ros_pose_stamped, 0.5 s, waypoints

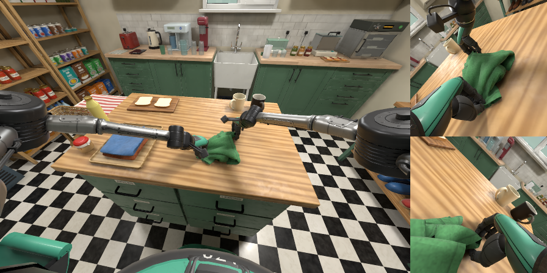R 635 -66 915, -1 0 -100, 98 18 -1, 36, tips 15 21 124, 21 72 125, 4 73 125, -12 73 122, -28 75 109. L 471 89 916, 0 -1 -100, -88 47 0, 0, tips 14 -41 124, 22 -50 126, 5 -46 125, -12 -47 122, -27 -49 110. Base. Head 9 43. Camera 94 12 1419, 70 11 -70, 15 -99 0
right_pose: {position: {x: 0.6347, y: -0.0659, z: 0.9149}, orientation: {x: -0.639, y: -0.769, z: 0.003, w: 0.004}}
right_gripper: {position: 0.0362}
right_thumb: {thumb_x: 0.0151, thumb_y: 0.0210, thumb_z: 0.1241}
right_index: {index_x: 0.0208, index_y: 0.0720, index_z: 0.1252}
right_middle: {middle_x: 0.0041, middle_y: 0.0725, middle_z: 0.1253}
right_ring: {ring_x: -0.0124, ring_y: 0.0726, ring_z: 0.1217}
right_little: {little_x: -0.0276, little_y: 0.0753, little_z: 0.1094}
left_pose: {position: {x: 0.4705, y: 0.0891, z: 0.9155}, orientation: {x: 0.514, y: -0.858, z: 0.004, w: 0.003}}
left_gripper: {position: 0.0000}
left_thumb: {thumb_x: 0.0143, thumb_y: -0.0407, thumb_z: 0.1241}
left_index: {index_x: 0.0225, index_y: -0.0502, index_z: 0.1257}
left_middle: {middle_x: 0.0045, middle_y: -0.0458, middle_z: 0.1247}
left_ring: {ring_x: -0.0124, ring_y: -0.0474, ring_z: 0.1219}
left_little: {little_x: -0.0271, little_y: -0.0492, little_z: 0.1096}
base: {forward: 0.0000, left: 0.0000, turn_left: 0.000}
head: {pan: 0.150, tilt: 0.750}

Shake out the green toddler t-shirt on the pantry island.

right_pose: {position: {x: 0.6324, y: -0.0643, z: 0.9169}, orientation: {x: -0.638, y: -0.770, z: 0.003, w: 0.006}}
right_gripper: {position: 0.0226}
right_thumb: {thumb_x: 0.0152, thumb_y: 0.0268, thumb_z: 0.1241}
right_index: {index_x: 0.0208, index_y: 0.0629, index_z: 0.1253}
right_middle: {middle_x: 0.0041, middle_y: 0.0633, middle_z: 0.1253}
right_ring: {ring_x: -0.0124, ring_y: 0.0632, ring_z: 0.1217}
right_little: {little_x: -0.0277, little_y: 0.0661, little_z: 0.1094}
left_pose: {position: {x: 0.4704, y: 0.0892, z: 0.9135}, orientation: {x: 0.516, y: -0.856, z: 0.004, w: 0.004}}
left_gripper: {position: 0.0008}
left_thumb: {thumb_x: 0.0191, thumb_y: -0.0730, thumb_z: 0.1072}
left_index: {index_x: 0.0183, index_y: -0.0292, index_z: 0.1152}
left_middle: {middle_x: 0.0050, middle_y: -0.0376, middle_z: 0.1201}
left_ring: {ring_x: -0.0124, ring_y: -0.0473, ring_z: 0.1219}
left_little: {little_x: -0.0275, little_y: -0.0496, little_z: 0.1095}
base: {forward: 0.0003, left: 0.0002, turn_left: 0.000}
